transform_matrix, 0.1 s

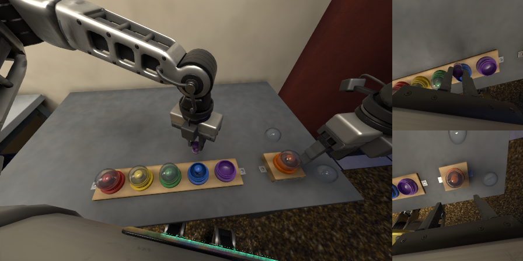R 310 -250 158, 0 0 -100, 30 -95 -1, 74. L 321 50 114, 0 1 -100, -26 -97 -1, 22. Base. Head 10 51. Camera 115 13 431, 62 11 -77, 18 -98 0
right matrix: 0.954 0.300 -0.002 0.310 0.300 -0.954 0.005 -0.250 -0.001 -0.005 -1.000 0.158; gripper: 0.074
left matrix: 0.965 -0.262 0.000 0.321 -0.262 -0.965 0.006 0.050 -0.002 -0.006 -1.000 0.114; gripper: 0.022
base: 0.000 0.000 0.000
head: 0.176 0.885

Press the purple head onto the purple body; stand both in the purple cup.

right matrix: 0.954 0.300 -0.002 0.310 0.300 -0.954 0.006 -0.250 -0.001 -0.006 -1.000 0.158
left matrix: 0.965 -0.262 0.000 0.308 -0.262 -0.965 0.001 -0.006 0.000 -0.001 -1.000 0.113; gripper: 0.000
head: 0.173 0.883
